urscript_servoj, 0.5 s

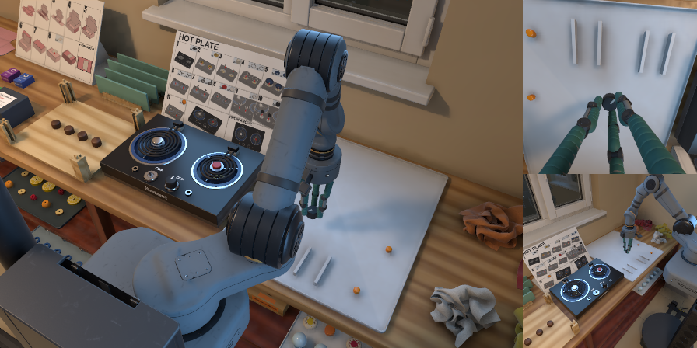R joints 35 -43 42 116 -7 26 -45, 525 -46 81, 0 0 -100, -72 69 0, 30. Torso joints 831. Base. Camera -228 -316 982, 62 35 -70, 50 -87 1
servoj([0.6131, -0.7454, 0.7301, 2.0211, -0.1156, 0.4489, -0.7903])
rq_move(195)
set_torso([0.831])
set_base([0.000, 0.000, 0.0000])

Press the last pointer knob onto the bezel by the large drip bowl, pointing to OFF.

servoj([0.4813, -0.7753, 0.6559, 2.1002, -0.1099, 0.4441, -0.2522])
rq_move(213)
